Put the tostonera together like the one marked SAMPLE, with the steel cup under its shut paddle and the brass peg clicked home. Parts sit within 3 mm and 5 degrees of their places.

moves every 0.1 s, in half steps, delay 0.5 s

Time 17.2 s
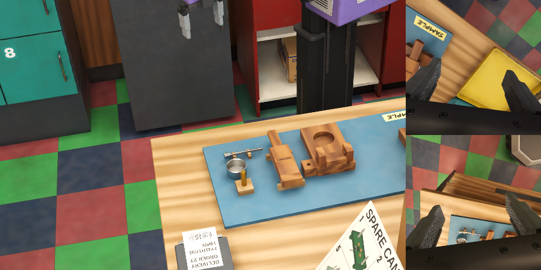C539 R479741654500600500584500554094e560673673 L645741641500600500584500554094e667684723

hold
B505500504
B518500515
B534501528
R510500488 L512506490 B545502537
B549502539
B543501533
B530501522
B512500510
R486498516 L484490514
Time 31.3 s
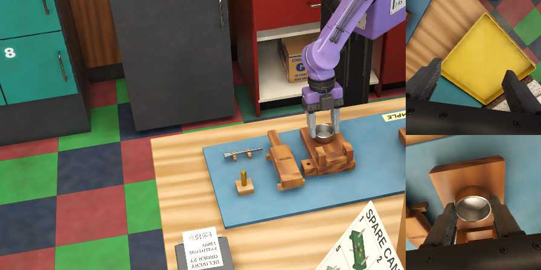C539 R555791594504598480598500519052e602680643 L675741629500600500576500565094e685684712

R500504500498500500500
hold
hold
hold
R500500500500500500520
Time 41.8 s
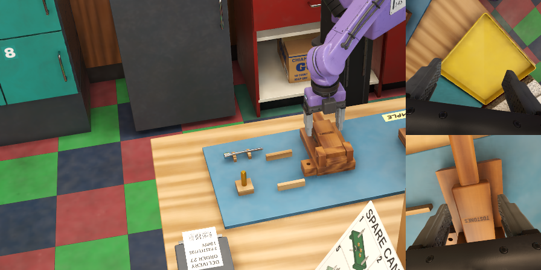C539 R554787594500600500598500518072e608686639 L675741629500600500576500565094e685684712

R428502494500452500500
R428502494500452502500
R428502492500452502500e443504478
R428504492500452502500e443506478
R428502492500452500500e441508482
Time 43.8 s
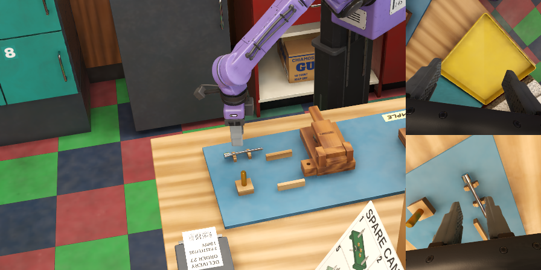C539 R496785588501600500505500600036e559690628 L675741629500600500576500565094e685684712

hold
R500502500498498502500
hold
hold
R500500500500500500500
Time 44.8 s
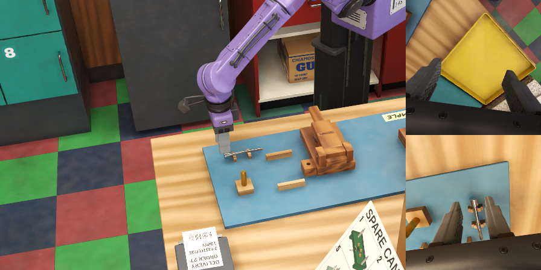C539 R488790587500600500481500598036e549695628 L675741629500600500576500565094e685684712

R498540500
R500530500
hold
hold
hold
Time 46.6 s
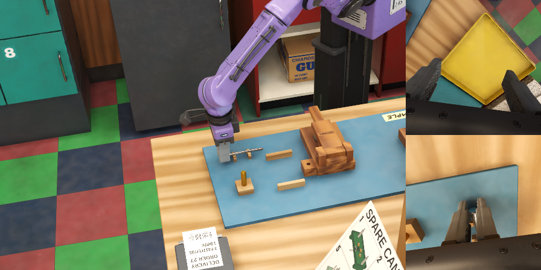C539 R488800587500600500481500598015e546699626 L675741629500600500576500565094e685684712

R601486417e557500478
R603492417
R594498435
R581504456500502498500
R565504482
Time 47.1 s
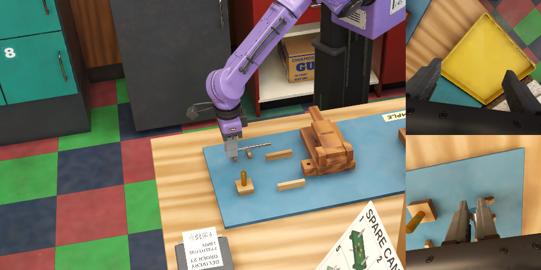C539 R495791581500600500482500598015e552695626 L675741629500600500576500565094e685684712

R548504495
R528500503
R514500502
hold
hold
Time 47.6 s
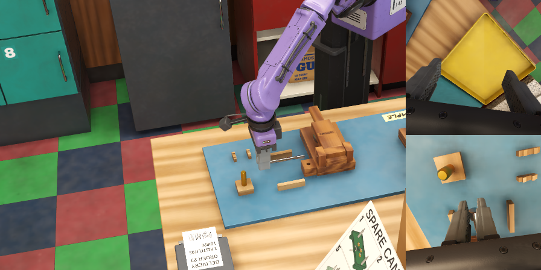C539 R514791567500600500483500599015e563695622 L676741629500600500576500565094e685684713

hold
R502498502
R508498502
R512498500
R514498500
R514498502
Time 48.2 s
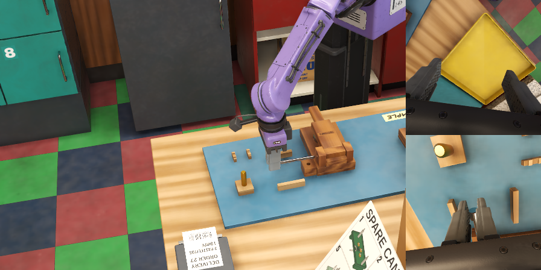C539 R519791567500600500483500599015e566694623 L675741629500600500576500565094e685684712

R514500502
R516500502
R516500502
R516498502
R514498502
R514498502
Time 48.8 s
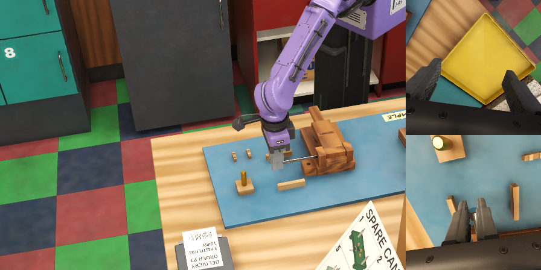C539 R521791567500600500483500599015e567693623 L675741629500600500576500565094e685684712

R514500504
R516500504
R516500502
R516498502e518498499
R514498502e518498499
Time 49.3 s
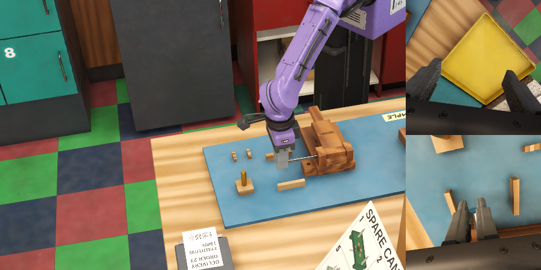C539 R524791567500600500483500599015e569692623 L675741629500600500576500565094e685684712

R514498504e516498500
R514498502e510496502
R514500504e508496502
R516500502e508496502
R516500504e508496502
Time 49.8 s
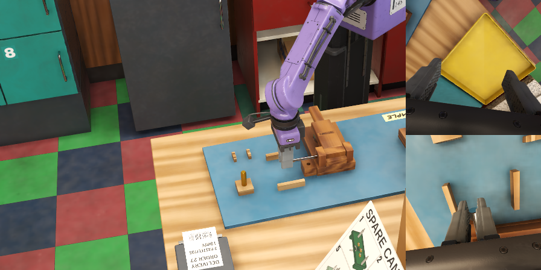C539 R527791568500600500483500599015e571691624 L675741629500600500576500565094e685684712

R516498502e510496504
R514498502e508496502
R514498502e508496502
R514500502e508496502
R516500502e510496504
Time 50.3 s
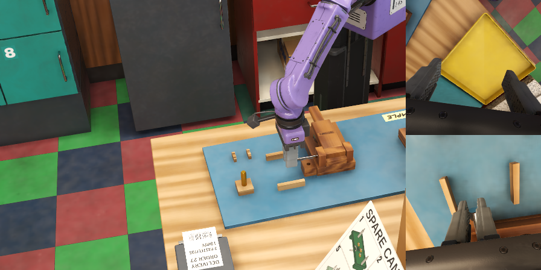C539 R530791568500600500483500599015e574691624 L675741629500600500576500565094e685684712

R516500502e510496504
R516498504e510496504
R514498504e508496504
R514498504e508496502
R514498502e508496502
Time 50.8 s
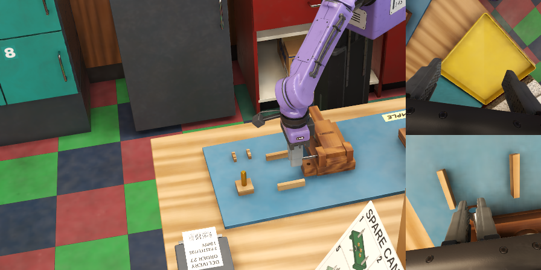C539 R533791569500600500483500599015e576690625 L675741629500600500576500565094e685684712

R514498502e508496502
R516500502e508498502
R516500502e508498504
R516500502e508498504
R514498504
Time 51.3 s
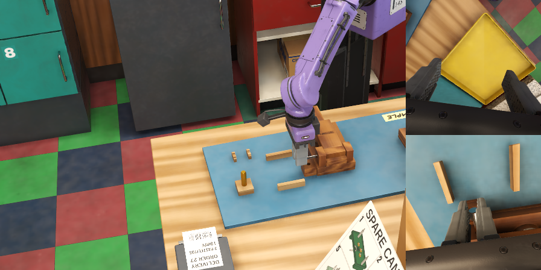C539 R536791569500600500483500599015e578689625 L675741629500600500576500565094e685684712

R514498504
R514498502
R514500502
R516500502
R514500502
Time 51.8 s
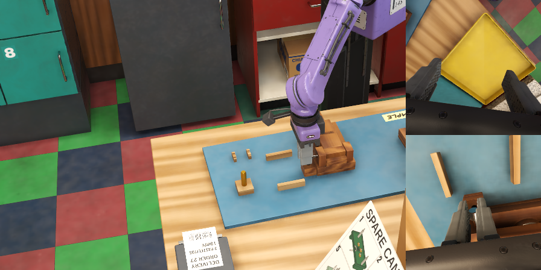C539 R540791570500600500483500599015e580688626 L675741629500600500576500565094e685684712

R512498502
R506498502
hold
R500500500
hold
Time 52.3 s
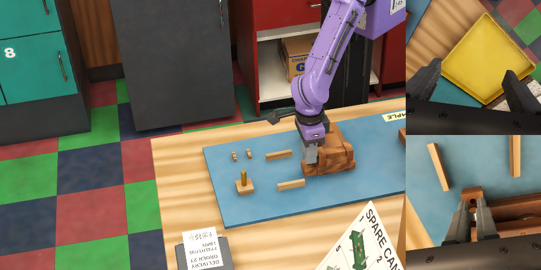C539 R543791570500600500483500599015e582688627 L675741629500600500576500565094e685684712

hold
hold
hold
R500498502
R500498502500500500522
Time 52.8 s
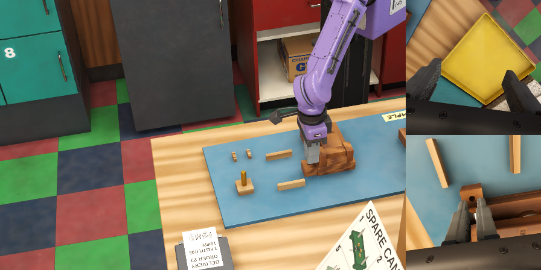C539 R544791570500600500483500599015e582687627 L675741629500600500576500565094e685684712

hold
hold
hold
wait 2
R500486500
R500470500
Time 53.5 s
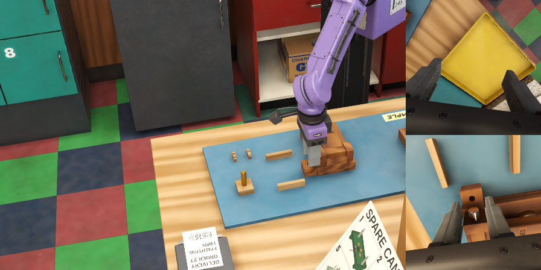C539 R544791571500600500483500599037e582687627 L675741629500600500576500565094e685684712

R492446498
R478434495
R442444486
R409466475e449518480
R381488468
R371498464
R369500464
R373500466500500502500
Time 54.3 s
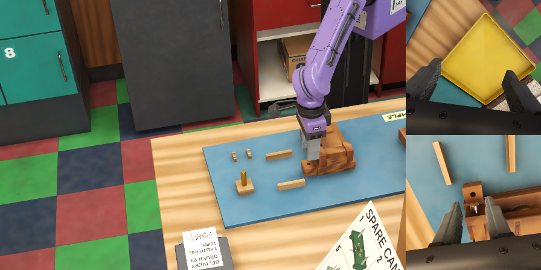C539 R542784570500600500483500599037e582685630 L676741629500600500576500565094e685684712

R383500470
R401504475
R431514482
R458520489500502502500
R482518495
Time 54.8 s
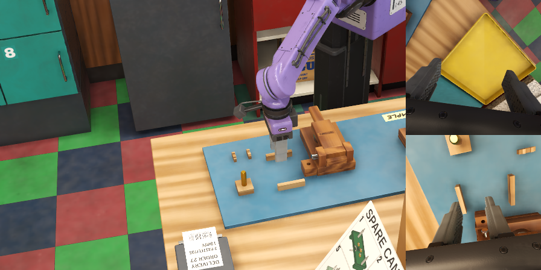C539 R520779564501600500483500599037e567691625 L675741629500600500576500565094e685684713

hold
hold
hold
hold
hold
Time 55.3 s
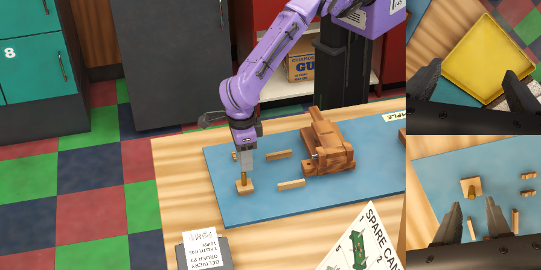C539 R501781559500600501483499599037e552703621 L675741629500600500576500565094e685684713

hold
R500510500
R500520498
R500534498
R500540498e500518490
R500538500e502516490
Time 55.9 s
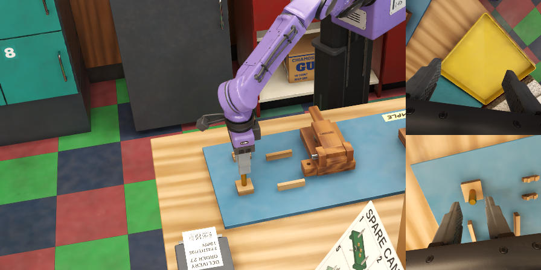C539 R500782559500600501484499599037e551704621 L675741629500600500576500565094e685684712

R500530500e502514492
R500518502
hold
hold
hold
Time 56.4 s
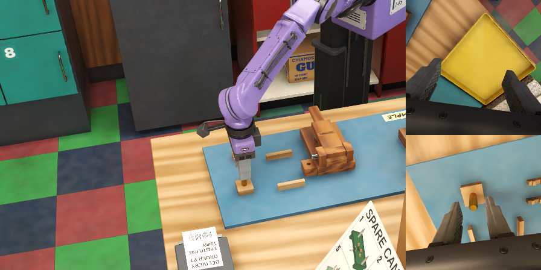C539 R500788558500600501484499599037e551706620 L675741629500600500576500565094e685684712

R500500500498500500464
hold
hold
hold
hold
hold
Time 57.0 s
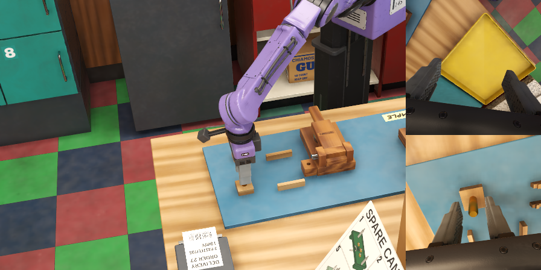C539 R500791559500600501484499599037e551708619 L675741629500600500576500565094e685684712

R500488500
R500474500
R502454500
R508442502
R534442511
R563452520
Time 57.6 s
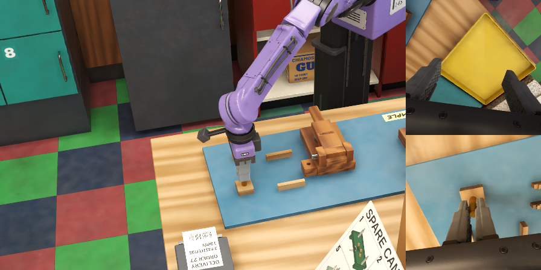C539 R500791558500600500484500599013e551707619 L675741629500600500576500565094e685684712

R593464527502498500500
R611470533e587434525
R619474536e593438529
R621478536e591444535
R619482536e585450539
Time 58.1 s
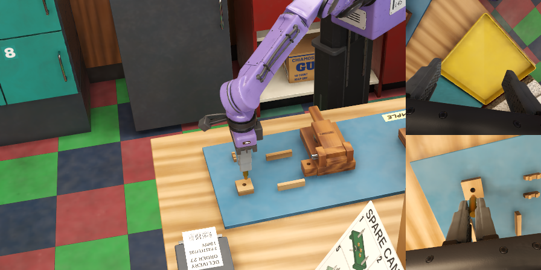C539 R503782559500600499484501599013e553703621 L675741629500600500576500565094e685684712

R615490535e579460538
R593512529
R569536522
R540546513
R518540505
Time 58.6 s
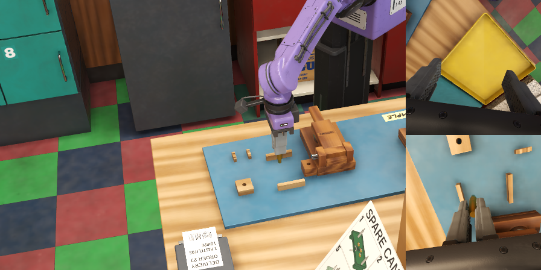C539 R526776565499600500483500599013e571689626 L675741629500600500576500565094e685684712

R506524502
hold
hold
hold
R500500500
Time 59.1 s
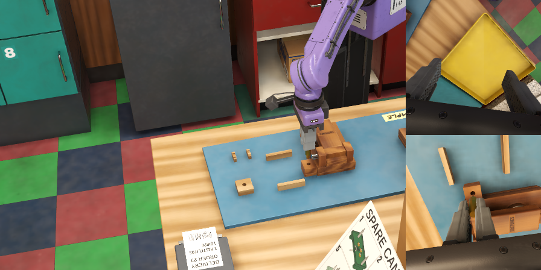C539 R542780570499600500483500599013e582684631 L676741629500600500576500565094e685684712

hold
R500502500
R498506498500500498500
R498510498
R498512498
R498514500
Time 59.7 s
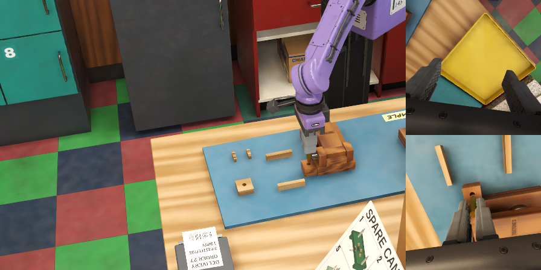C539 R542783571500600500483500599013e582685630 L675741629500600500576500565094e685684712

R500514500
R500514502
R500514500500500500500
R500518500
R500518500
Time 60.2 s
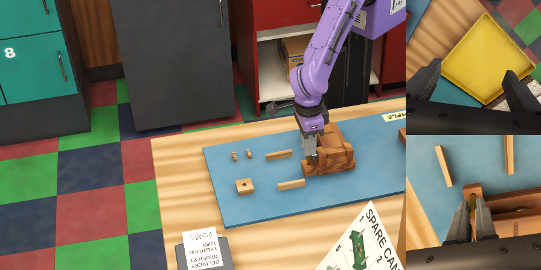C539 R542784570501600501483500599013e581685629 L675741629500600500576500565094e685684712

R500518500
R500520502
R500520500
hold
hold
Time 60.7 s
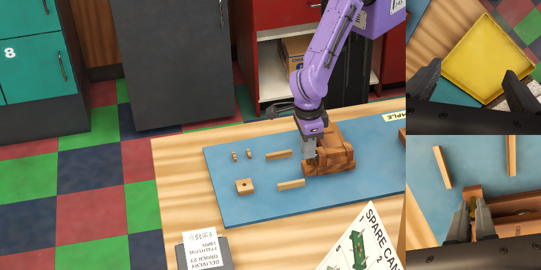C539 R541787570501600500483500599013e581686628 L676741629500600500576500565094e685684712

hold
R500508500
R500504500
R500498500
R500496500e506500500
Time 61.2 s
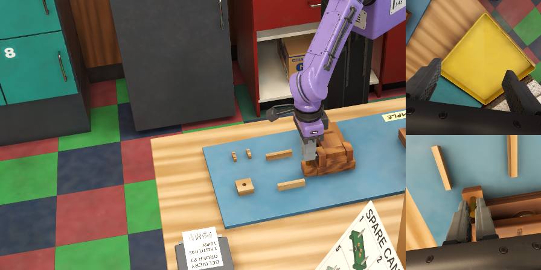C539 R541788570500600500483500599013e580687628 L676741629500600500576500565094e685684712

R500494500
hold
hold
hold
R500496502500500500523
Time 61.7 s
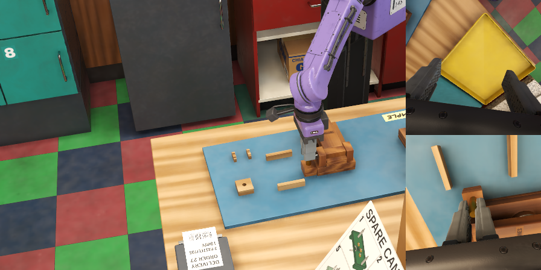C539 R542788570500600500483500599013e580687628 L675741629500600500576500565094e685684712

hold
hold
hold
hold
hold
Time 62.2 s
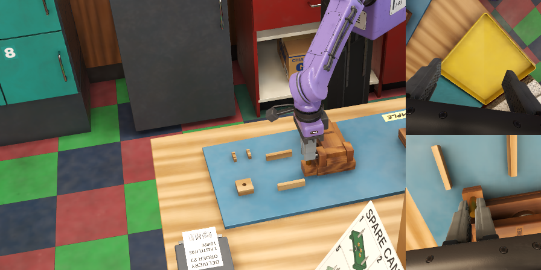C539 R542788570501600501483499599013e581687628 L675741629500600500576500565094e685684712

R500500500
R500498500
R500490500
R500476500
R498454500
R496434500
R482418497
R466410495e489480520
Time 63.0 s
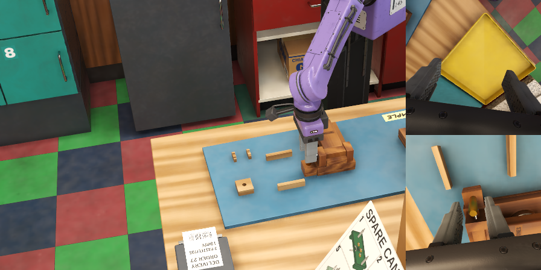C539 R541787570501600501483499599036e581687628 L675741629500600500576500565094e685684712

R456416493e482488513
R454428493
R462448495
R472464495
hold
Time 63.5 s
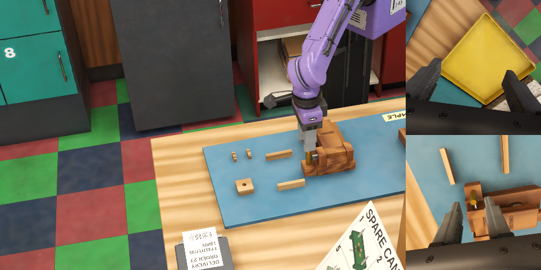C539 R540776570501600501483499599036e581683632 L676741629500600500576500565094e685684712

R494492500
hold
hold
hold
hold
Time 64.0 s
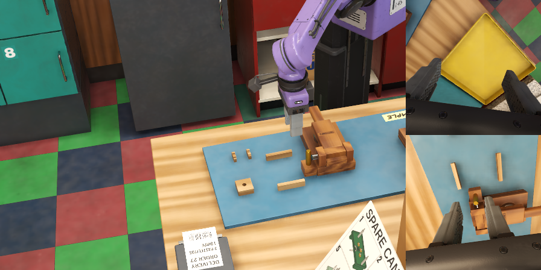C539 R532763568501600501483499599036e577681634 L675741629500600500576500565094e685684712

R500500500
hold
hold
hold
hold
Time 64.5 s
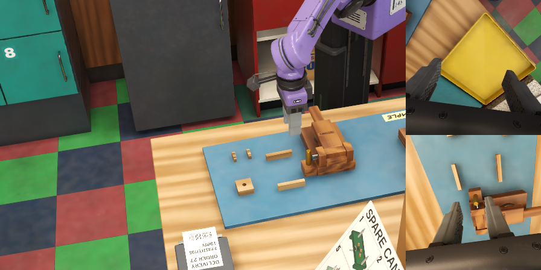C539 R531762568501600501483499599036e576681634 L675741629500600500576500565094e685684712

hold
hold
hold
hold
hold
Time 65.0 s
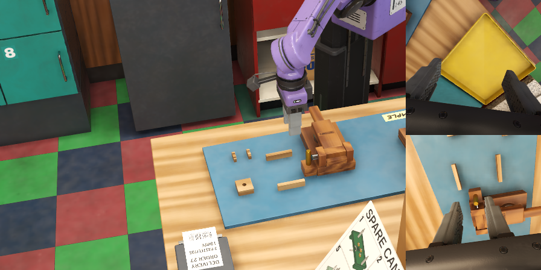C539 R531762568501600501483499599036e576681634 L675741629500600500576500565094e685684712

done
